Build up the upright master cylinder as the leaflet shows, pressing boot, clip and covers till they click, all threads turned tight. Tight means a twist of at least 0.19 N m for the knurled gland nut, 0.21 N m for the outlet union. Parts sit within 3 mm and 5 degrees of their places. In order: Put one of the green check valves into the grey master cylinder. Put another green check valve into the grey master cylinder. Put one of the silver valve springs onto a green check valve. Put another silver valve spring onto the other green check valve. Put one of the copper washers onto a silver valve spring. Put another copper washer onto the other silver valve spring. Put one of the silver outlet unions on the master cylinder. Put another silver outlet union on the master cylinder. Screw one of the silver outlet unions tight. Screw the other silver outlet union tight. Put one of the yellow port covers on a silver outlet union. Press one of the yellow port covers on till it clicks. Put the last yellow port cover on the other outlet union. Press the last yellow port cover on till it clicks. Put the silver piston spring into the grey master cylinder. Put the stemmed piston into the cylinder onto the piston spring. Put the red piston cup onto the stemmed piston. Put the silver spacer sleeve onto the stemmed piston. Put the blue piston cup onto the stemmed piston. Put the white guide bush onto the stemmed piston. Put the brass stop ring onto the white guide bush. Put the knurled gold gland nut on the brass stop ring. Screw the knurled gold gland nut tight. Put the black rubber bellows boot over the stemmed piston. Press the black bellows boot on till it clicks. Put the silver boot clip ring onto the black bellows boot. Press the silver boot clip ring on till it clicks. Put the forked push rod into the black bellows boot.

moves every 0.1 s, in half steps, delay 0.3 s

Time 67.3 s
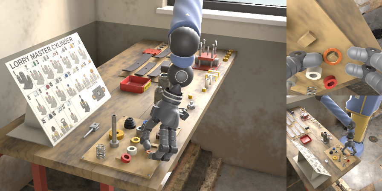C525 R509657481469593480542494409035t500471659i515529659m485528660e548530595

Ri500496501m500495500
Ri500496501m500495500
Ri500495501m500495500
Rm500495500
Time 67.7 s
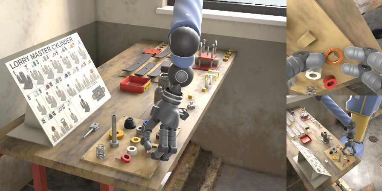C525 R509657481469593480542494409028t500473659i515525660m485522660e548530595

Ri500495501m500495500
Ri500495500m500495500
Ri500495500m500495500
Ri500496501m500495500
